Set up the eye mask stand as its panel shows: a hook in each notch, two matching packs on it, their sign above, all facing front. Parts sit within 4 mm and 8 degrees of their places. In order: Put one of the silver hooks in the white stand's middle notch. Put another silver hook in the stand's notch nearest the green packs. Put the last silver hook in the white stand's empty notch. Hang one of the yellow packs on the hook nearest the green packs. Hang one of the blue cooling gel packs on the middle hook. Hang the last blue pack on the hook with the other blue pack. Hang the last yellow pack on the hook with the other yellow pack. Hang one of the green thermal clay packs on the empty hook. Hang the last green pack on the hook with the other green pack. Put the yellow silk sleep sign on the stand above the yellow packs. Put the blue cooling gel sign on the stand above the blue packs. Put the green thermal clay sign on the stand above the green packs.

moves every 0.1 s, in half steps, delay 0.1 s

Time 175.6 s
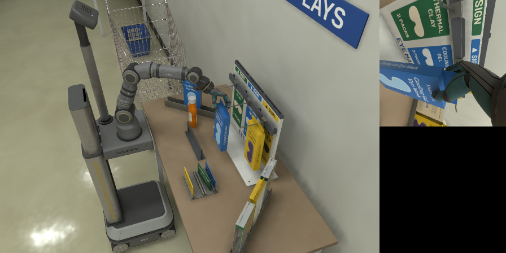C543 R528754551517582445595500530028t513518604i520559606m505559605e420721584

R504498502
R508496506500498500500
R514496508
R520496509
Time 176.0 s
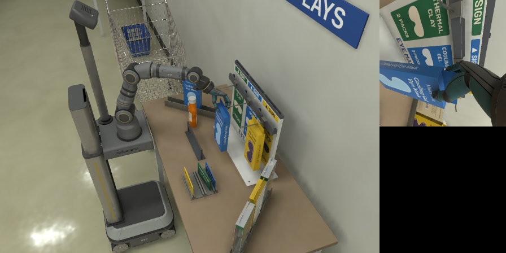C543 R529754551518582445595500530028t513518604i520559606m505559605e420721584

R523498508
R523500508t499513497m500495498
R521504507
R518506508
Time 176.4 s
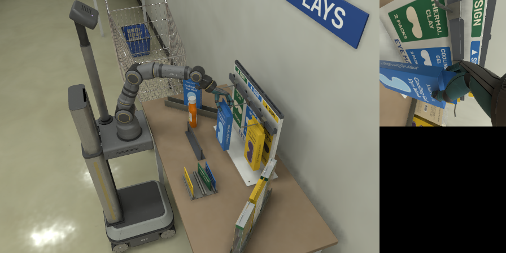C543 R532753553518582445595500531028t513518604i520559606m505559605e423723584

R519508506
R521508507
R526504509499498497500
R530504511497498497500
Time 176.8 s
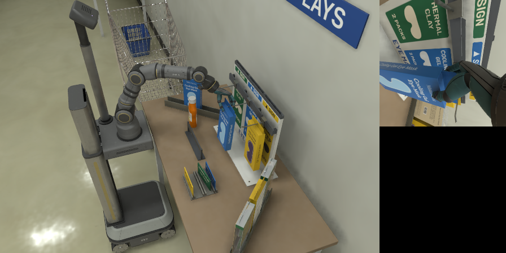C543 R535755554518582445595500531028t511518604i520558606m505559605e426724585

R535502511496500494500t502513497
R536502511
R536502511496500494500
R536502511495500496500
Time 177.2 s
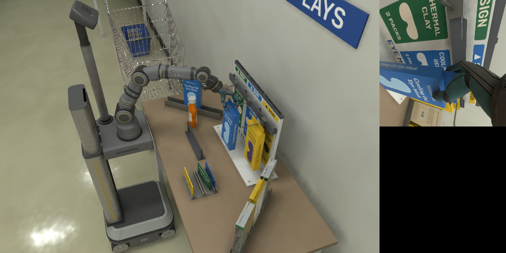C543 R540755556520581444595498531028t512518604i520558606m505559605e430726585

R533500510495500496500
R527500507497500497500
R517500505
hold
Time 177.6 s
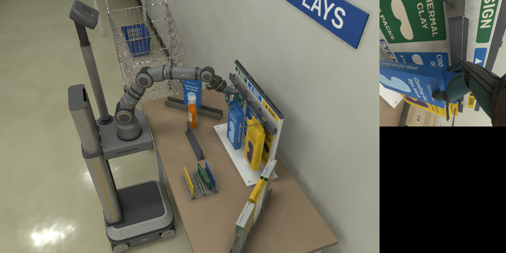C543 R546756557521579442595497531028t512518604i520558606m505559605e435729586

R504498502
hold
hold
hold
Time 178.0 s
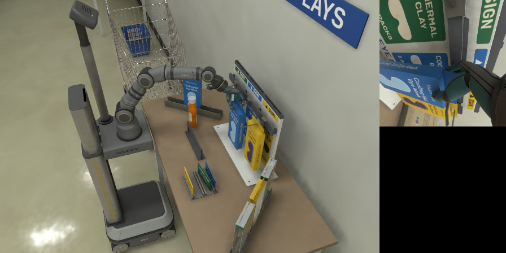C543 R547756558522579442595497531028t512518604i520558606m505559605e436729586

R500500500t500507499i500496499m500497499
Rt501500500i500499500m500499500
Rt500499500i500501500m500501500
Rt500499500i500502500m500502500
